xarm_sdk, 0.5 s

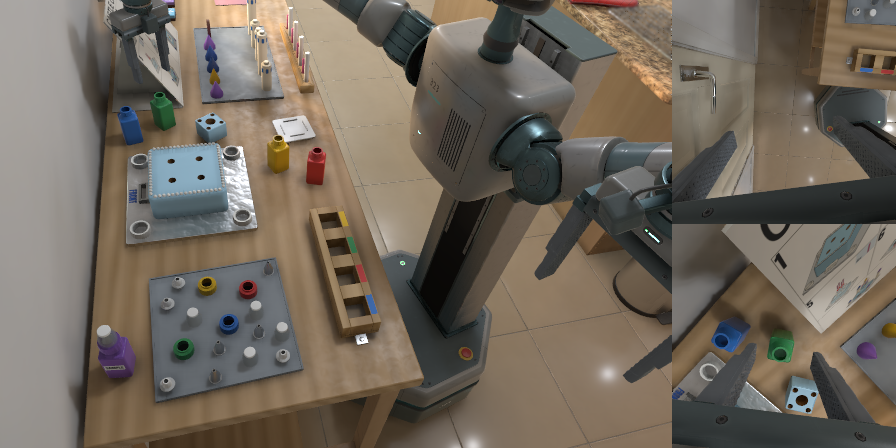R 618 -559 1009, 0 0 -100, -92 -40 0, 72. L 350 521 1304, 0 0 -100, 0 -100 0, 128. Base. Camera 768 632 1767, -35 -55 -75, -89 45 9
right.set_servo_cartesian([618.1, -559.3, 1009.0, -179.9, 0.1, -66.2])
right.set_gripper_position(479)
left.set_servo_cartesian([349.6, 520.6, 1304.2, 180.0, 0.1, 0.1])
left.set_gripper_position(850)
base.move(0.0, 0.0, 0.0)

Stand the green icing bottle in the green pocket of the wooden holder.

right.set_servo_cartesian([617.8, -558.5, 1003.6, -180.0, 0.1, -66.8])
left.set_servo_cartesian([348.6, 521.3, 1304.5, 179.9, 0.0, 0.1])
